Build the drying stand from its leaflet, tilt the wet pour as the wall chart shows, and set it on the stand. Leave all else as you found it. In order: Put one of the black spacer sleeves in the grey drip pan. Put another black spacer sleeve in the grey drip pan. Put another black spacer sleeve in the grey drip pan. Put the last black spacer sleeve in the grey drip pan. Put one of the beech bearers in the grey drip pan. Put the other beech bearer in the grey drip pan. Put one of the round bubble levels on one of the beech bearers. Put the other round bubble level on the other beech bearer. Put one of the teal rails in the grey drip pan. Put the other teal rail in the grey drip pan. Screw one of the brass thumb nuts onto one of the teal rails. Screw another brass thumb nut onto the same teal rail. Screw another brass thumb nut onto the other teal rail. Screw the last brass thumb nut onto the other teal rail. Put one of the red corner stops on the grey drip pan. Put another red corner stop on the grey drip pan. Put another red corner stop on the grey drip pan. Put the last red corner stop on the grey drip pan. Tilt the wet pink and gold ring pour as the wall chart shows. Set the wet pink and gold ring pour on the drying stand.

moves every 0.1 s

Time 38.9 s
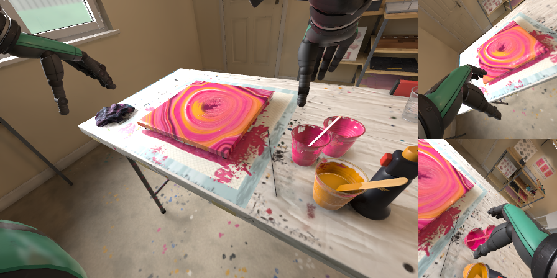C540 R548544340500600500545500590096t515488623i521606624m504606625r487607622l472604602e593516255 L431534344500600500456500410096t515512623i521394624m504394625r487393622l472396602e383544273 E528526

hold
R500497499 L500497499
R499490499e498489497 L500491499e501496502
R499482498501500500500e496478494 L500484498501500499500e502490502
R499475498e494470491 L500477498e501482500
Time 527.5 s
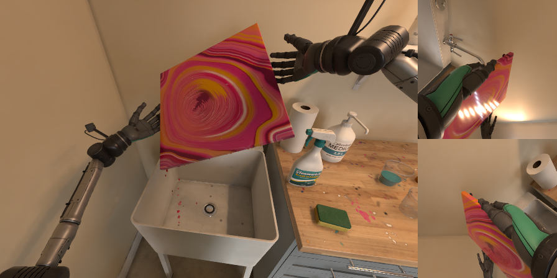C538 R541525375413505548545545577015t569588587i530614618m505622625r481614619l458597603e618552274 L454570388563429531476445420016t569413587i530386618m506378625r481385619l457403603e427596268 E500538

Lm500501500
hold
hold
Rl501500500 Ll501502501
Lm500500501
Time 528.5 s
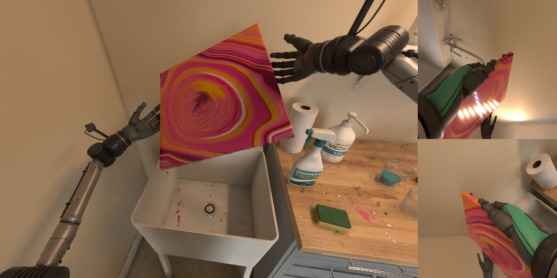C538 R541525375413505548545545577016t569588587i530614618m506622624r481614619l458597603e618552274 L454570388563429531476445420016t569413587i530386618m506378625r481385619l458402603e427596268 E500538

Lm500501499
hold
hold
hold
Lm500500501
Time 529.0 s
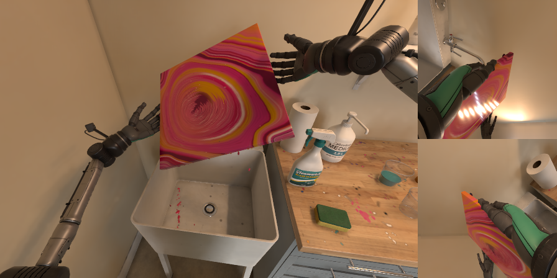C538 R541525375413505548545545577015t569588587i530614618m506622625r481614619l458597603e618552274 L454570388563429531476445420016t569413587i530386618m506378624r481385619l458402603e427596268 E500538

hold
Ll500502500
hold
hold
Rm501499501
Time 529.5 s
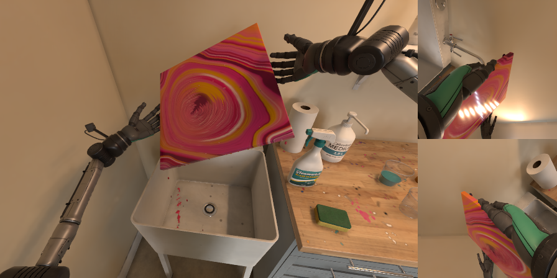C538 R541525375413505548545545577015t569588587i530614618m506622625r481614619l457597603e618552274 L454570388563429531476445420016t569413587i530386618m505378625r481385619l457403603e427596268 E500538

hold
hold
hold
hold
hold
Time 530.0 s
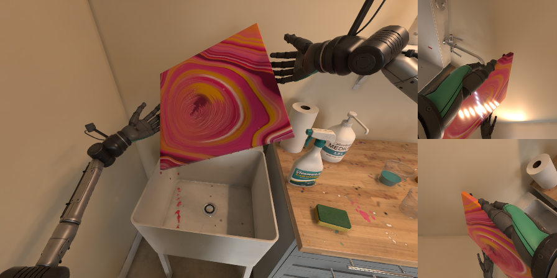C538 R541525375413504548545545577015t569588587i530614618m506622625r481614619l457597603e618552274 L454570388563429531476445420016t569413587i530385618m505378625r481385619l457403603e427596268 E500538

Li500500499
Ll501500501
hold
hold
Li500500501m500501500
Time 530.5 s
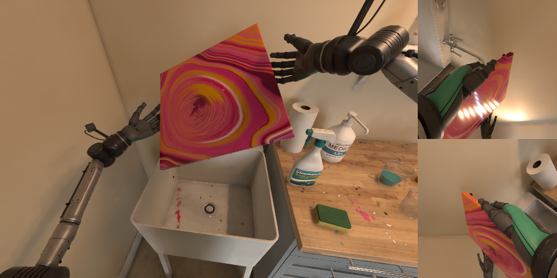C538 R541525375413504548545545577015t569588587i530614618m506622625r481614619l457597603e618552274 L454570388563429531476445420016t569413587i530386617m505378625r481385619l458402603e427596268 E500538

R501498499l501500500 L501498499l500502501
R502497499m501498500 L503497499
R503497499 L504496499
Ll501502501
hold
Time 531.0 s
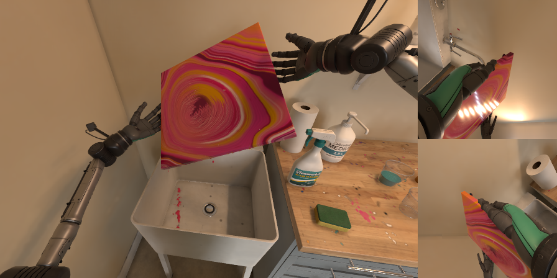C538 R542524375413504548545545577015t569588587i530614618m506622624r481614619l458598603e618552274 L455569388563429531476445420016t569413587i530385618m505378625r481385619l457402603e427597268 E500538

hold
Rl500499500 Lm500499500l501502501
hold
hold
Rm501498501 Lm500501500
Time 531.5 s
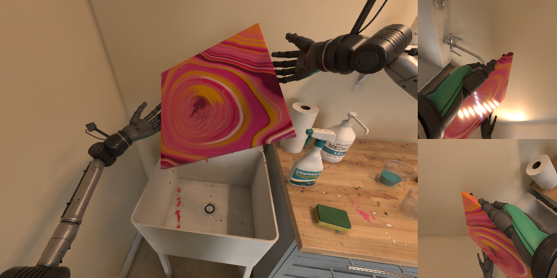C538 R542524376413505548545545577015t569588587i530614618m505622624r481614619l458597603e618552274 L455569388563429531476445420016t569413587i530385618m505377625r481385619l458402603e428597268 E500538

Ll500502500
hold
Ll500502500
hold
Rm502499501l501499501
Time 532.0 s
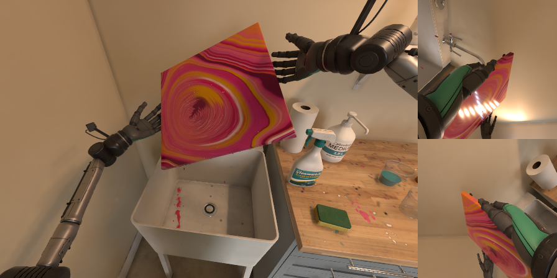C538 R542524375413504548545545577015t569588587i530614618m505622625r481614619l457597603e618552274 L455569388563429531476445420016t569413587i530385618m505378625r481385619l457404603e428597268 E500538

Ll501501501
hold
Ll501501501
hold
hold
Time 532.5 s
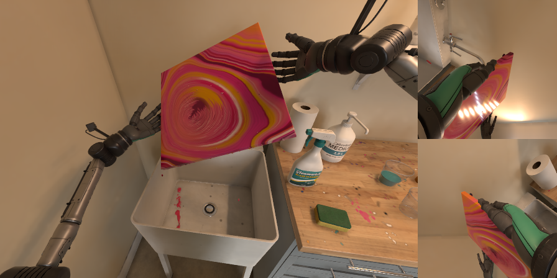C538 R542524375413504548545545577015t569588587i530614618m506622625r481614619l458597603e618552274 L455569388563429531476445420016t569413587i530385618m505378625r481385619l458403603e428597268 E500538

Rm501498501 Li500501499l500501501
hold
hold
hold
Rl500499500 Li500499501
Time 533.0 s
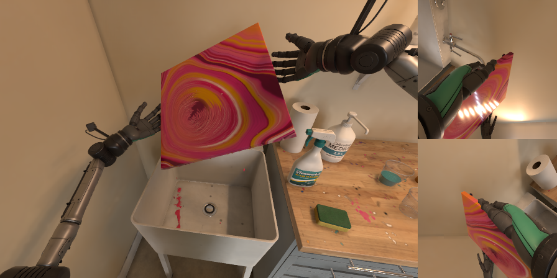C538 R542524376413505548545545577015t569588587i530614618m506622625r481614619l458597603e618552274 L455569388563429531476445420016t569413587i530386617m505378625r481385619l457402603e427597268 E500538

hold
Ll501502501
Rm501498500
hold
hold
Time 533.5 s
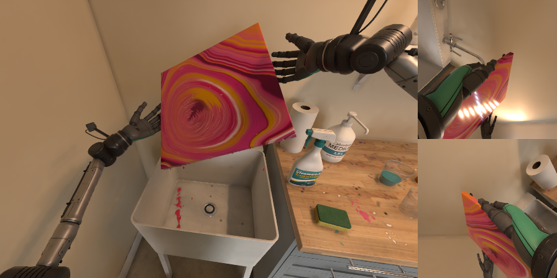C538 R542524376413505548545545577015t569588587i530614618m506622625r481614619l457597603e618552274 L455569388563429531476445420016t569413587i530385618m505378625r481385619l458403603e427597268 E500538

hold
Rm501499501l501500500
hold
hold
Rl500500501
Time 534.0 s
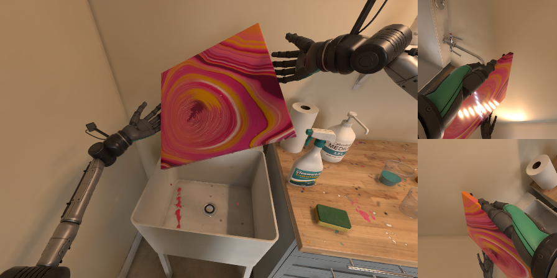C538 R542524376413504548545545577016t569588587i530614618m506623625r481614619l458597603e618552274 L455569388563429531476445420016t569413587i530385618m505378625r481385619l458403603e428597268 E500538

hold
hold
hold
Rm501498501 Li500501500
Rl501498500
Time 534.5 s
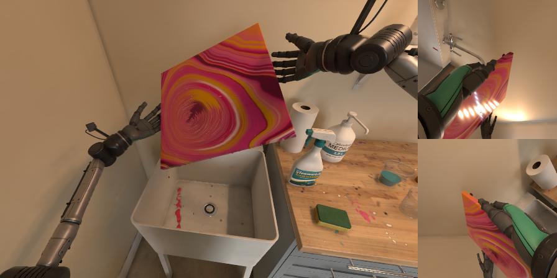C538 R542524375413505548545545577015t569588587i530614618m505622625r481614619l457598603e618552274 L455569388563429531476445420016t569413587i530386618m505378625r481385619l458403603e427597268 E500538

hold
hold
Ll501502500
Rm501498500
hold
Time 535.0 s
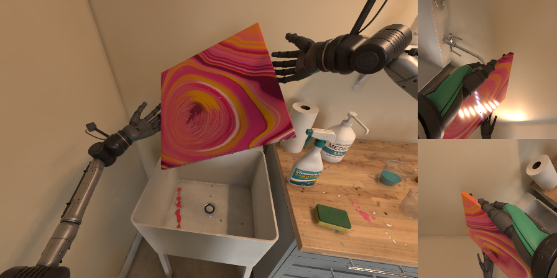C538 R542524376413504548545545577015t569588587i530614618m505621625r481614619l458597603e618552274 L455569388563429531476445420016t569413587i530386618m505378625r481385619l458404603e427597268 E500538

hold
Ll500500501
Rl500500501
R500498499 Li499500500
hold
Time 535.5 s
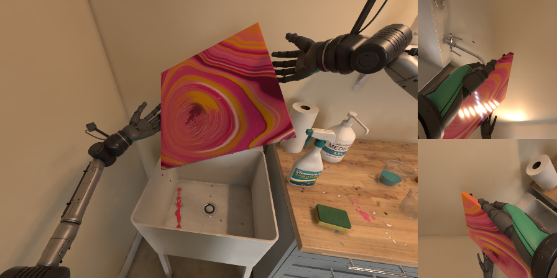C538 R542524376413505548545545577015t569588587i530614618m505621625r481614619l457598603e618552274 L455569388563429531476445420016t569413587i530386618m505378625r481385619l457402603e428597268 E500538

Rl500499500
Rm502499501 Ll501502501
hold
Rl501499500
Ll501502501
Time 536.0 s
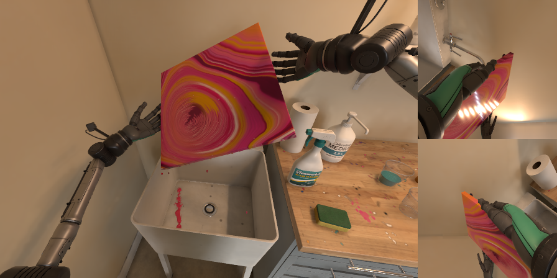C538 R542524376413504548545545577015t569588587i530614618m506622625r481614619l457597603e618552274 L455569388563429531476445420016t569413587i530386618m505378625r481385619l458402603e428597268 E500538

hold
hold
L500498500
R500498500 Ll500502501
L501497500
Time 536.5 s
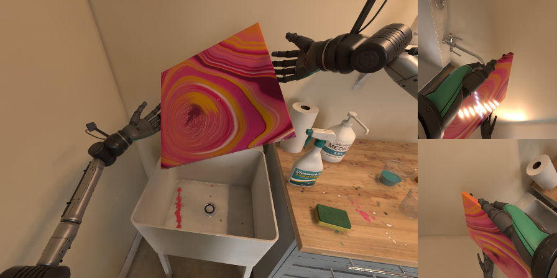C538 R542524376413504548545545577015t569588587i530614618m506622625r481614619l458597603e618552274 L455569388563429531476445420016t569413587i530386618m505378625r481385619l457403603e428596269 E500538

hold
Ll501502501
Rl500499501 Li501500500
hold
hold
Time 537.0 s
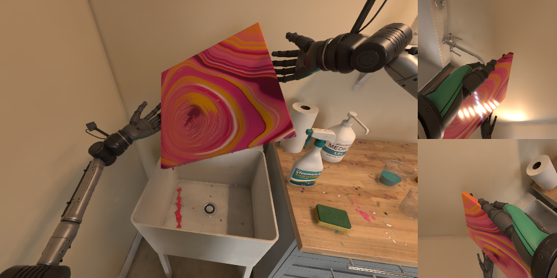C538 R542524376413505548545545577015t569588587i530614618m506622625r481614619l457597603e618552274 L455569389563429531476445420016t569413587i530386618m505378625r481385619l458403603e428596269 E500538

Rm501498501
Li499500500
hold
hold
hold
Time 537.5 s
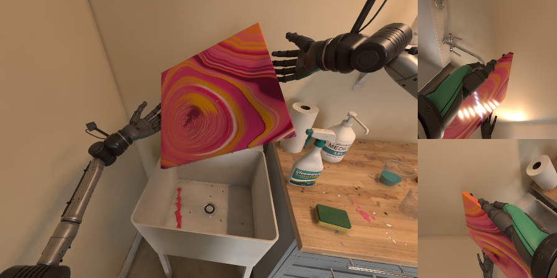C538 R542524376413505548545545577015t569588587i530614618m506622625r481614619l457597603e618552274 L455569389563429531476445420016t569413587i530385618m505378625r481385619l458403603e428596269 E500538

Rl501500500
hold
hold
hold
Ll501501500
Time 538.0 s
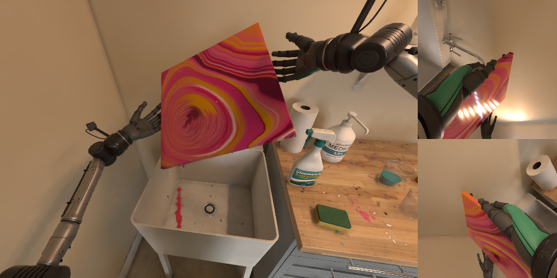C538 R542524376413505548545545577015t569588587i530614618m506622625r481614619l458598603e618552274 L455569388563429531476445420016t569413587i530385618m505378625r481385619l458403603e428596269 E500538

Li500501500
Rl500499500
hold
hold
Li500500501
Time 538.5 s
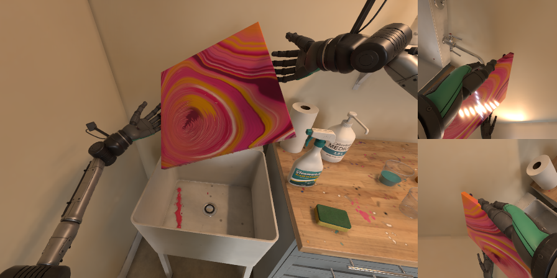C538 R542524376413504548545545577015t569588587i530614618m506622625r481614619l457597603e618552274 L456569389563429531476445420016t569413587i530386618m505378625r481385619l458403603e428596269 E500538

Ll500501501
Rm501499500
hold
hold
R500499499500500500500 L500497499499500500500
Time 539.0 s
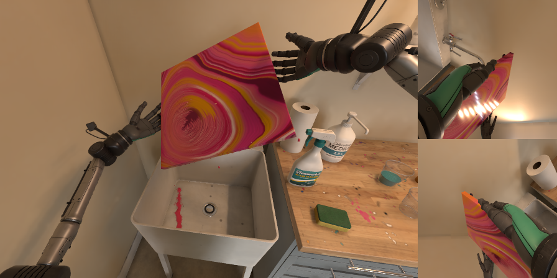C538 R542524376413505548545545577015t569588587i530614618m506622625r481614619l457597603e618552274 L456569389563429531476444420016t569413587i530386618m505378625r481385619l457402603e428596269 E500538

R501500500499500501500 L499496498498500501500l501502501
R503502502497500502500m501498501l501499501 L499494498497500502500
R504503503496500504500 L499492497496500503500
R505504504495500505500 L499489496495500505500i500500499
R506507506494500507500 L498486496494501506500
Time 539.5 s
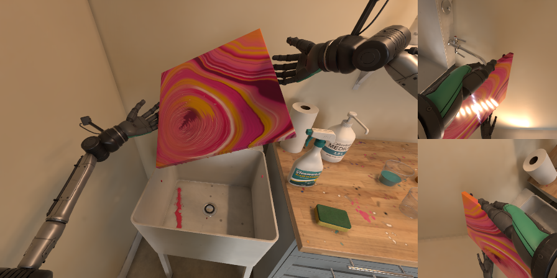C538 R544526378412502548542553574015t569588587i530614618m505622625r481614619l458597603e618552274 L455566388568436536481437424016t569413587i530386618m505378625r481385619l458402603e421595267 E500538

R508509507493500508500 L498483496492501508500
R509511506492500509500 L498481495491501509500
R509512504490500510500e502500497 L499479492490501510500e458470498
R509514501489500511500 L500477489489501511500
R508515497488500512500l500499500 L500475485488501512500i499501501l500502501
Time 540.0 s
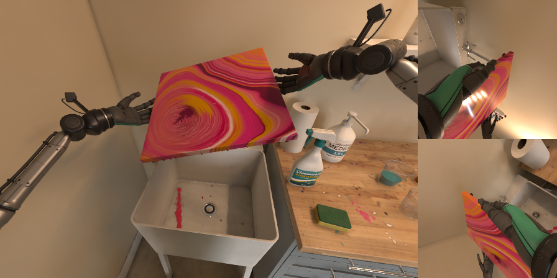C538 R549533380413495549531572562016t569588587i530614618m506622625r481614619l458597603e619553273 L454556385578457545493423437016t569413587i530385617m506378624r481385619l458402603e401581266 E500538

R508517493488500513500 L500473483488500512500
R507518488488500513500 L502472481487500513500
R506519485487500514500m501497501 L503471480486501514500
R505520483486500514500 L504470479486501514500m500500501
R504521482486500514500 L505470480486501514500
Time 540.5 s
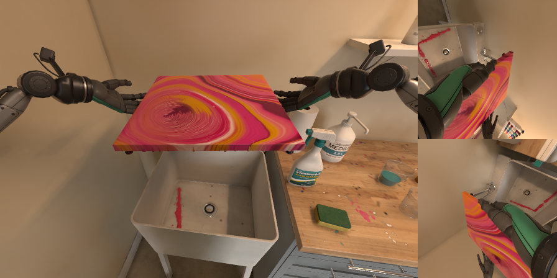C538 R552543374415487551511590542016t569588587i530614618m506623624r481614619l458598603e622555266 L454543375584489552514411458017t569413587i530385618m505377625r481385619l457403603e389562267 E500538

R502522481487500514500m501496502l499498501 L506472483486501514500i499502501m500501501
R501522482487500515500 L507473487486501514500
R500522485487499514500 L509474492487501514500
R499521488487499513500 L510475496487501514500
R499521491488500512500 L511478501487501513500
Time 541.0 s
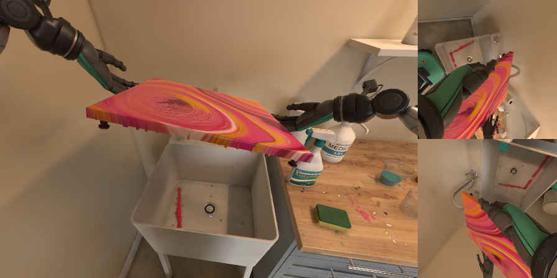C538 R553555367420479555488597519015t569588587i530614618m506622625r481614619l457597603e625556258 L457531371583522551537409480016t569413587i530386618m505378625r481385619l457403603e393549280 E500538

R498520494489500512500m500496502 L512481505488501512500m501502500
R498519496490500511500 L512484508489501511500
R497517496490500510500 L511485508490500510500
R497515496491500509500 L511487507492500509500l501500500
R497512496493500507500m500496501 L509489506493500508500
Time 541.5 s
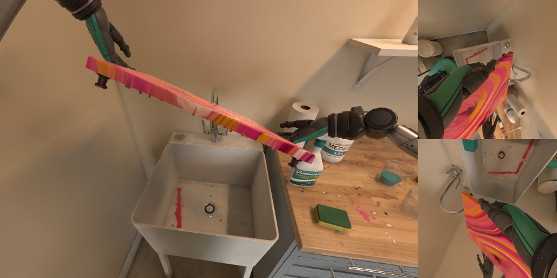C538 R552564365424475560470595502015t569588587i530614618m506622625r481614619l457597603e625560255 L462525374577545545552415496016t569413587i530386618m506379625r481385619l458403603e406536294 E500538

R497509497494500506500l500499500 L508492505494500506500
R497507497495500505500 L506494504495500505500
R498505498497500503500 L504496502496500504500m500500501
R498502498498500502500l500500501 L502497501
Rm499496502 L501497500499500501500i500500499l499500500
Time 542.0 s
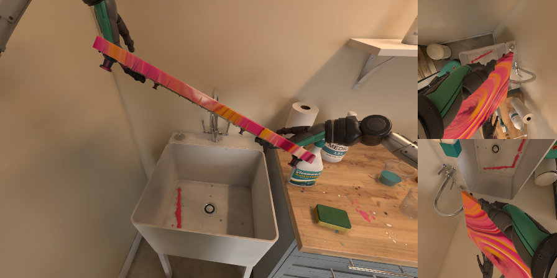C538 R551568364425474561464593496015t569588587i530614618m506622625r481614619l458597603e624562255 L464523376574553542557418501016t569413587i529387618m506377625r481385619l458403603e413530298 E500538

Lm499501500
Rl500499500 Li501499500
Lm500502500
hold
Rm499496501
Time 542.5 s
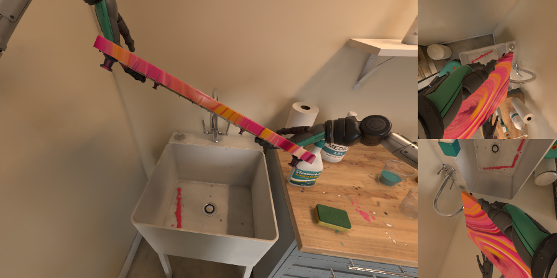C538 R551568364425474561464593496015t569588587i530614618m506622625r481614619l458598603e624562255 L464523376574553542558418501016t569413587i530386618m505378625r481385619l457402603e414529298 E500538

Rl499499500 Lm500502501
Rm499497501
hold
Ll501501501
Rm499497502
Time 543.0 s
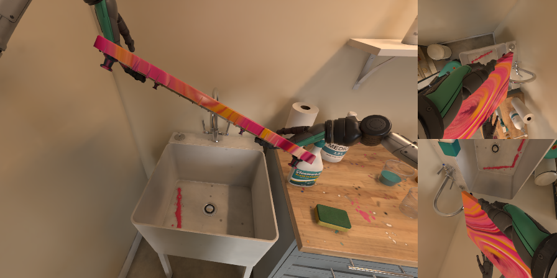C538 R551568364425474561464593496015t569588587i530614618m505622625r481614619l457597603e624562255 L464523376574553542558418501016t569413587i530386618m505378625r481385619l458402603e414529298 E500538

Lm501502501
hold
Ll500501500
hold
Rm500496502
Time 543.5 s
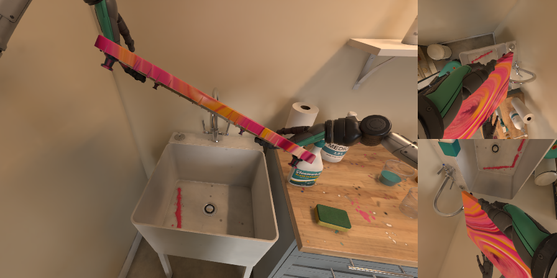C538 R551568364425474561464593496016t569588587i530614618m505622625r481614619l457597603e624562255 L464523376574553542558418501016t569413587i530386618m506378625r481385619l458403603e414529298 E500538

hold
Rm500496501 Lm500502500l500501500
Rm500496501
hold
hold
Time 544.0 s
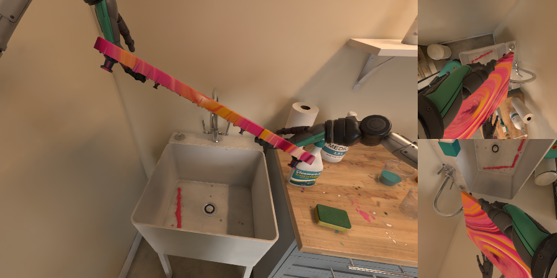C538 R551568364425474561464593496015t569588587i530614618m505621625r481614619l457597603e624562255 L464523376574553542558418501016t569413587i530386618m506379625r481385619l458403603e414529298 E500538

Rm500497501
Ll499500500
Lm500501501
Rl500498501
Rm500498501
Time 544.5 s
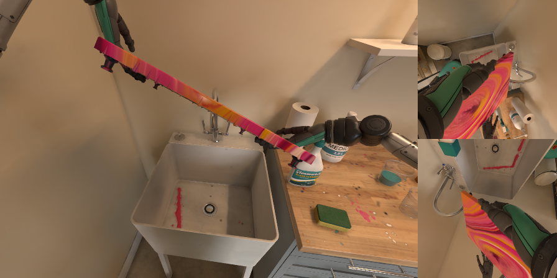C538 R551568364425474561464593496015t569588587i530614618m505621625r481614619l457597603e624562255 L464523376574553542558418501016t569413587i530386618m505378625r481385619l457403603e414529298 E500538

hold
Lm501502501l501500500
hold
Rl500499500
hold
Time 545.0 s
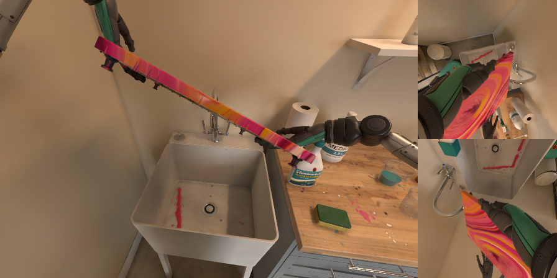C538 R551568364425474561464593496015t569588587i530614618m506622625r481614619l458597603e624562255 L464523376574553542558418501016t569413587i530386618m506377625r481385619l458403603e414529298 E500538

hold
Rl500500501
Lm500503501
hold
hold
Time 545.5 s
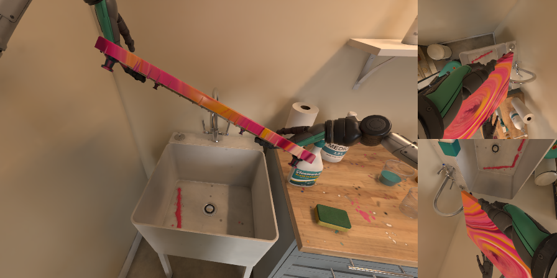C538 R551568364425474561464593496015t569588587i530614618m506622625r481614619l458598603e624562255 L464523376574553542558418502016t569413587i530386618m506378625r481385619l458403603e414529298 E500538

hold
Rl499498500
Ll499500501
Rm500498501
Ll500501501
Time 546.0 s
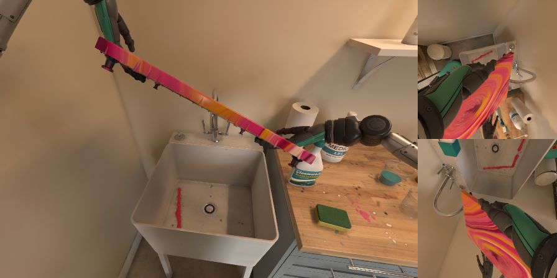C538 R551568364425474561464593496015t569588587i530614618m506622625r481614619l458597603e624562255 L464523376574553542558418501016t569413587i530386618m505378625r481385619l457402603e414529298 E500538

hold
Rm500498501
Ll500501500
hold
hold
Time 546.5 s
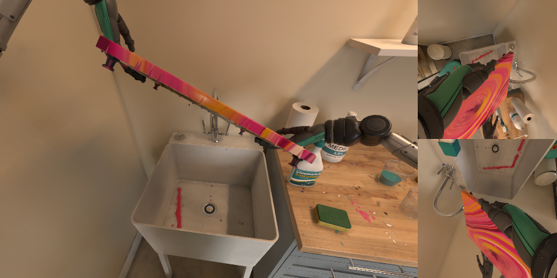C538 R551568364425474561464593496016t569588587i530614618m506623625r481614619l457597603e624562255 L464523376574553542558418501016t569413587i530386618m505378625r481385619l457403603e414529298 E500538

Rm499497501
hold
hold
hold
Ll501501499
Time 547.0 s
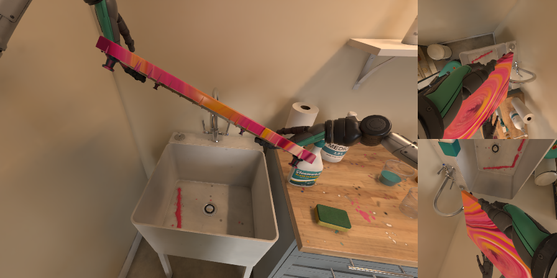C538 R551568364425474561464593496015t569588587i530614618m505622625r481614619l457597603e624562255 L464523376574553542558418502016t569413587i530386618m505378625r481385619l457403603e414529298 E500538

Rm500497501 Lm501502501
hold
hold
Ll500500501
hold
